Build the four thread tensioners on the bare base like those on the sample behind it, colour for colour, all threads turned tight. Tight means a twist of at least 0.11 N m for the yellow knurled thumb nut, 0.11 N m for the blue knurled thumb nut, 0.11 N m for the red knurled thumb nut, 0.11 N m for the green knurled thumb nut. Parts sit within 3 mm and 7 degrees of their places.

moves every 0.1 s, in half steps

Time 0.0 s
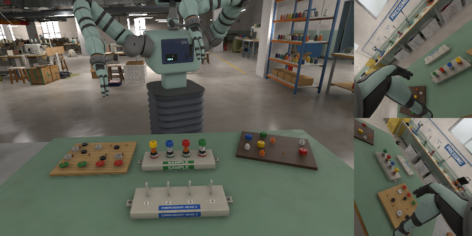C522 R422557473501600500531500405081t513490603i518589604m503590605e386465544 L516524474500600500469500595081t513510603i518411604m503410605e573466534

R501496504 L503498504
B504502501
B513508502
R506498499 B524516504
L513500492 B535522505
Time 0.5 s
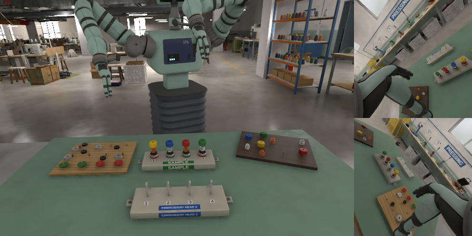C522 R428557469501600500532499405081t513490603i518589604m503590605e391464539 L522524471501600499468501595081t513510603i518411604m503410605e578466531

B543527507
B548531508
B549531508
B547529507
L491494509 B541526506
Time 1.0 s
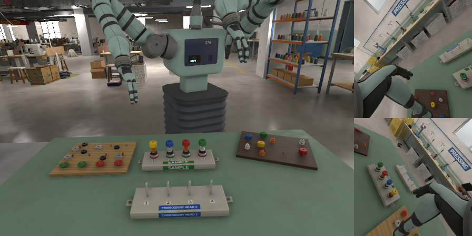C522 R457557446500600501534500406081t513490603i518589604m503590605e416464517 L552525450500600500465500594081t513510603i518411604m503410605e603466514

B532521505
B521513504
B510506502
hold
hold
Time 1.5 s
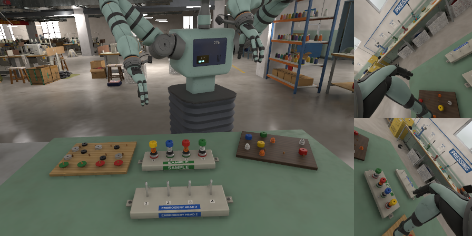C522 R465557440501600500535500406081t513490603i518589604m503590605e426464509 L559524446500600500465500594081t513510603i518411604m503410605e613466508

hold
hold
hold
hold
hold
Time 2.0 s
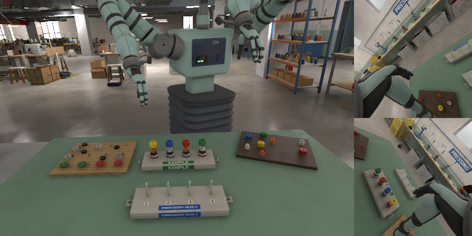C522 R465557440501600500535500406081t513490603i518589604m503590605e426465508 L559524445500600500465500593081t513510603i518411604m503410605e613466508

hold
hold
hold
hold
Ri501500500m501500500
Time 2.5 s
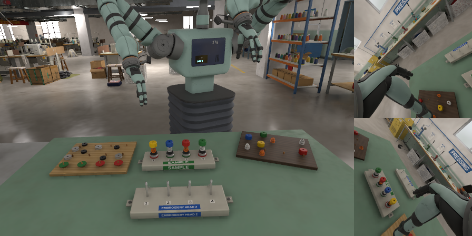C522 R464557440501600500535500406081t513490603i518589604m503590605e426464509 L559524445501600500465500594081t513510603i518411604m503410605e613466508

Ri502500500 L504498501
Rm502500500
hold
hold
hold
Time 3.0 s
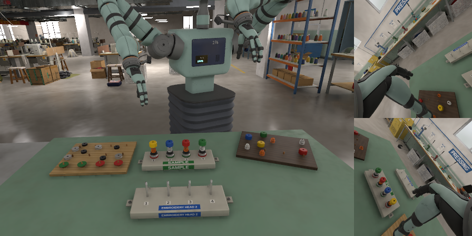C522 R465557440501600500535500406081t513490603i520589604m505590605e426464509 L559524445500600500465500594081t513510603i518411604m503410605e613466508

hold
R502506484t500502501i500495501m500498500 L524510513500502500500
R501516464500498500500t500507501i500490501m500492500 L548522524500506500500
R503526443t500512501i500486501m500488500 L569534531500510500500
R502534427498496502500t500511501i500488500m500488500 L584544539500512500500
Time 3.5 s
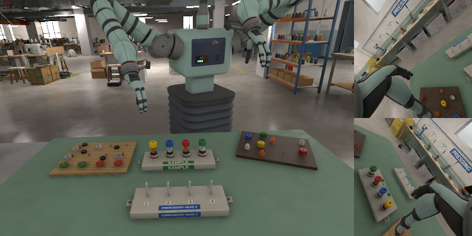C522 R465562430501600501537501407068t513497604i520576606m505580605e422471501 L570531450501600500470501595081t513510603i518411604m503410605e623469511

R499536417t500509500i500496500m500490500 L590548543500512500500
R495538418498498500500t500505499i500497500m500495500 L591548545500512500500
R482546426498498498500t500504498m500496500e452678470 L589546545502514500500
R472554441498498500500t500499500i500496500m500496500 L587546545502512500500
R462558469498496502500t500511500i500492500m500491499 L591548545500512500500
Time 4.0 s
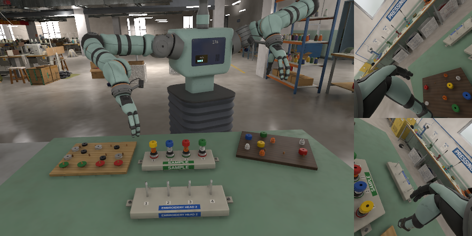C522 R461574412501600501539501408053t513506605i520571606m505572605e410510491 L592543460500600500481500598081t513510603i518411604m503410605e647480527

R447560499496496503500t500504500i500499500m500499500 L593550544500512500500
R438558522496496501500t500500499i500503499m500503500 L593548544500512500500
R436556535498496500500i500504500 L590546543502512500500
R444564534t500497500 L588546543502512500500
R457570524500498502500 L586546541500512500500
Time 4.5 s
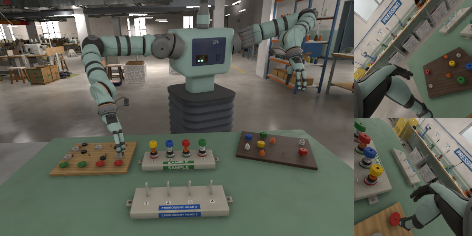C522 R444594417500600500542500409052t513507604i520571606m505572605e408513495 L620558473500600500494500600081t513510603i518411604m503410605e661492551

R476560513500496500500 L571538531500510498500
R491542505500498500500 L552526523500508498500
R498522502 L528512512
hold
hold
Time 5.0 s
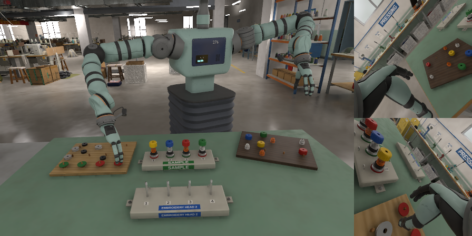C522 R442602417500600500543500410052t513507605i520571606m505572605e407522496 L629564477500600500499500600081t513510603i518411604m503410605e663494562

hold
hold
hold
R501494504 L501496504
R501492504
L499496504
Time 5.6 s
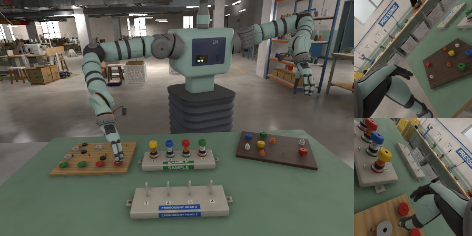C522 R442602418500600500543500410052t513507605i520571606m505572605e407521497 L629563477500600500498500600081t513510603i518411604m503410605e663494562

hold
L500496502
R500498502t500502500i500499500m500498500
R502508500t500505500i500496500m500495500
R504518499
R502520500t500505500i500496500m500495500
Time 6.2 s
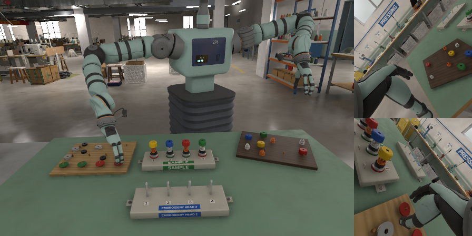C522 R442604417500600500543500410045t513511605i520568606m505568605e407523496 L629563477500600500498500600081t513510603i518411604m503410605e663494562

R502520500t500504500i500495500m500495500
R502512500t500504500i500495500m500495500
R500504502t500504500i500494500m500495500
Rt500504500i500494500m500495500
Rt500504500i500494500m500495500
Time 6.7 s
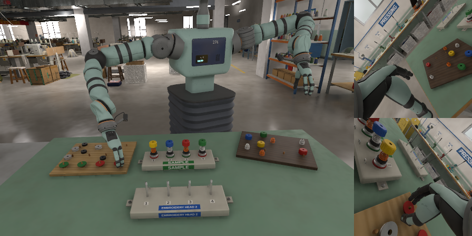C522 R443608417500600500543500410032t513516605i520560606m505560605e408527496 L629563477500600500499500600081t513510603i518411604m503410605e663494562

Rt500504500i500494500m500495500
Rt500502500i500494500m500495500
Rt500503499i500498499m500499499
R500494502t500508498i500496498m500497498
R501488504t501513497i499495498m500495498
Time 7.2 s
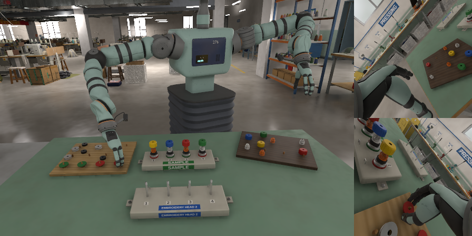C522 R443607417500600500543500410027t513518604i520556605m505558605e408527496 L629563477500600500498500600081t513510603i518411604m503410605e663494562

R501476504t501513497i499494498
R502466502m500494498
R519446491500498500500
R540428479
R558426468500498500500i499494499
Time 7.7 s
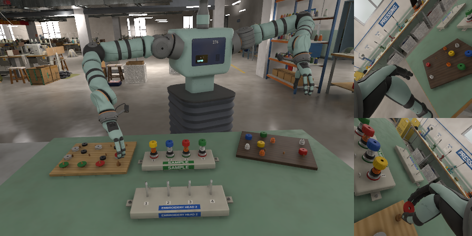C522 R447596415500600500544500410025t513519604i520556605m506558605e408519494 L629563477500600500498500600081t513510603i518411604m503410605e663494562

R570436463500498500500
R579454457500496500500
R587472454
R590484452498498498500
R590492452498496498500
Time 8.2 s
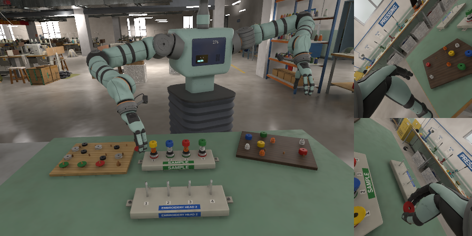C522 R469586402500600500546500411025t513519604i520556605m506558605e416529482 L629563477500600500499500600081t513510603i518411604m503410605e663494562

R590496452
R590496452500498500500
R590496452500498500500
R588498452498498500500
R588498452498498500500
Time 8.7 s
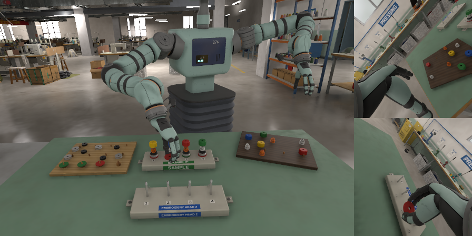C522 R494586388500600501549501413025t513519604i520556605m506558605e436539465 L629563477500600500498500600081t513510603i518411604m503410605e663494562

R588498452498496500500
R588508452
R583518455498498498500
R566522465498498498500
R544524478
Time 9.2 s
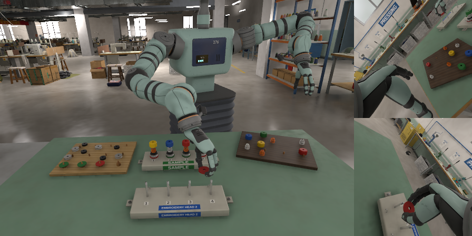C522 R517589375500600501551500414025t513519604i520556605m506558605e461543454 L629563477500600500498500600081t513510603i518411604m503410605e663494562

R521514489498500500500
hold
hold
hold
hold
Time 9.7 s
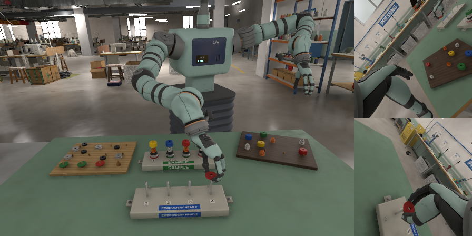C522 R520591373500600500551500414025t513519604i520556605m506558605e466543453 L629563477500600500498500600081t513510603i518411604m503410605e663494562

R498498502
R498500502
hold
hold
hold
R498504502
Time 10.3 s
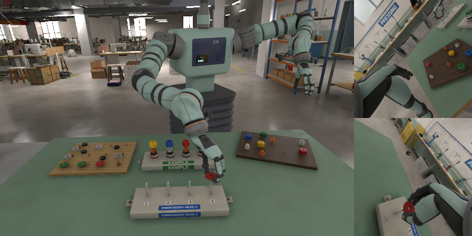C522 R520592373500600500551500414025t513519604i520556605m506558605e466543454 L629563477500600500499500600081t513510603i518411604m503410605e663494562

R500510502
R503510504
R501506504
R498504502
R498506502t502512497m499494498
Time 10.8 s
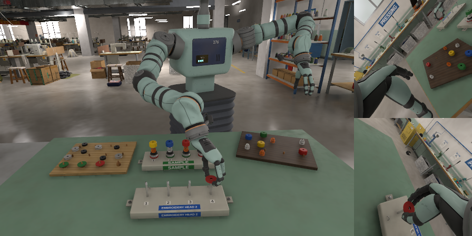C522 R520594373500600500551500414025t513519604i520556605m506558605e466544454 L629563477500600500498500600081t513510603i518411604m503410605e663494562

R498514502
R498522502
R500530502
R500534502
R499530504
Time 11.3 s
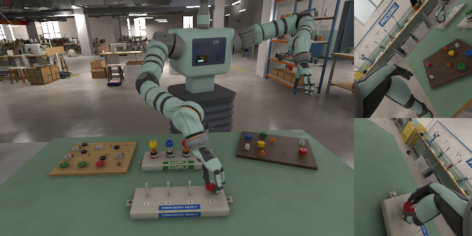C522 R520602373500600500551500414025t514519604i520556605m505557605e469547455 L629563477500600500498500600081t513510603i518411604m503410605e663494562

R498522502
R498510502
hold
hold
Rt500511498i499493498
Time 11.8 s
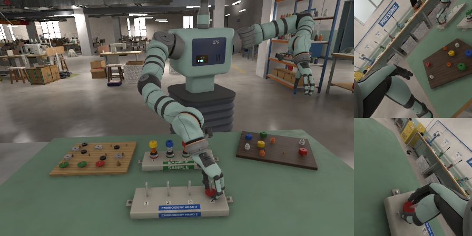C522 R520606373500600500551500414025t514519604i520556605m505557605e470548455 L629563477500600500499500600081t513510603i518411604m503410605e663494562

hold
hold
hold
hold
R501494504
hold
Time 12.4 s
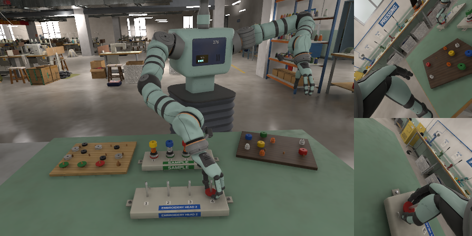C522 R520605373500600500551500414025t513519604i520556605m505557605e470548455 L629563477500600500499500600081t513510603i518411604m503410605e663494562

R498496502
hold
Rt500506499i500497499m500497499
Rt500501500i500500501m500500501
R498494502t500499500i500501500m500501500
R498490502t500499500i500501500m500502500
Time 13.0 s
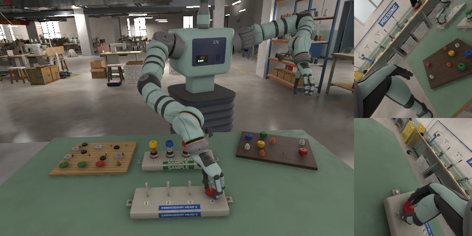C522 R520605373500600500551500414028t513517605i520557606m505558606e470548455 L629563477500600500498500600081t513510603i518411604m503410605e663494562

R498482502t500498499i500502499m500502499
R499472504t500497500i500503500m500503500
R499460504t500492500i500510500m500508500
R498452502t500494500i500510500m500509500
R489442508
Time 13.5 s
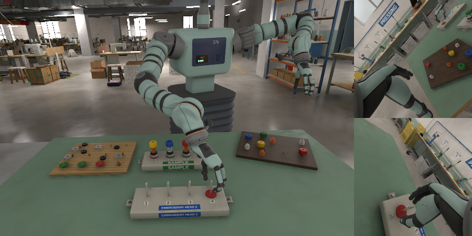C522 R520597374500600500551500414042t513511604i520566605m505566605e467546454 L629563477500600500499500600081t513510603i518411604m503410605e663494562

R472428520500498500500
R450438537
R426468552500498500500
R413488560502498500500
R411496562502496500500
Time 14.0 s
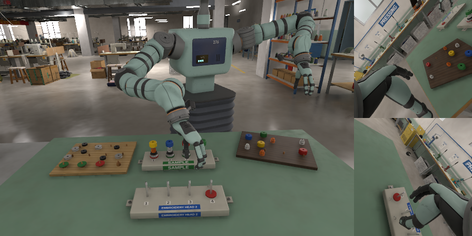C522 R505586384500600499552499415046t513510604i520569605m505569605e445542460 L629563477500600500499500600081t513510603i518411604m503410605e663494562

R411498562
R411500562502498500500
R413500562502498500500
R414498564502496500500
R412498564
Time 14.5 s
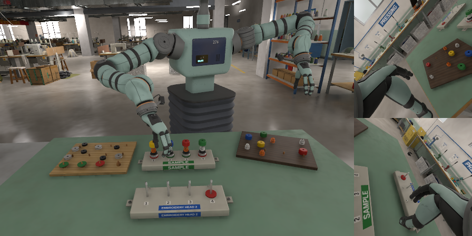C522 R482586401500600499555499416046t513510604i520569605m505569605e422535477 L629563477500600500499500600081t513510603i518411604m503410605e663494562

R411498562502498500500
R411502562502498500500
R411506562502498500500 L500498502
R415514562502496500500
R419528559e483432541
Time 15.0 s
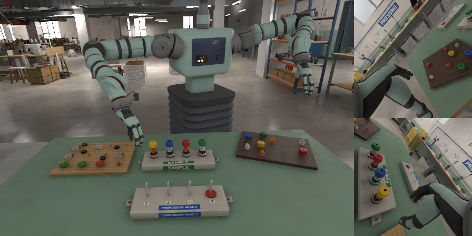C522 R458588417500600500557500418046t513510604i520569605m505569605e408516494 L629563477500600500499500600081t513510603i518411604m503410605e663494562

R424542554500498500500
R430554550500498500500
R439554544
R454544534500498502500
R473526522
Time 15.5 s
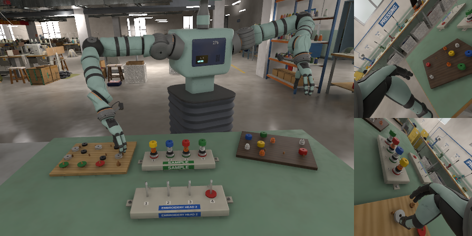C522 R440601430500600500558499419046t513510604i520569605m505569605e405516504 L629563477500600500499500600081t513510603i518411604m503410605e663495562

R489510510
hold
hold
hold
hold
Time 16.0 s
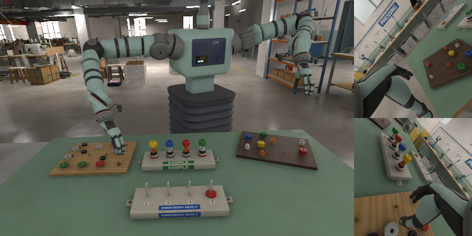C522 R439603430500600500558500419046t513510604i520569605m505569605e404517505 L629563477500600500498500600081t513510603i518411604m503410605e663495562

R492496513500488500500
R483496526500474500500
R480496531500468500500
R478498531500468500500
R480498531500470500500
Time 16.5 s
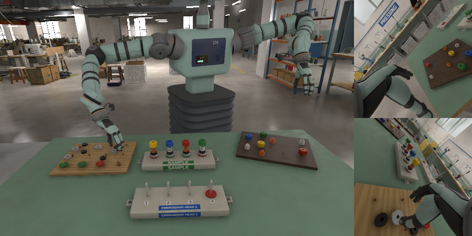C522 R435603436500600500575500434047t513510604i520569605m505569605e402525513 L629563477500600500498500600081t513510603i518411604m503410605e663495562

R483496526500474500500
R490496515500484500500
hold
hold
R500496502
hold
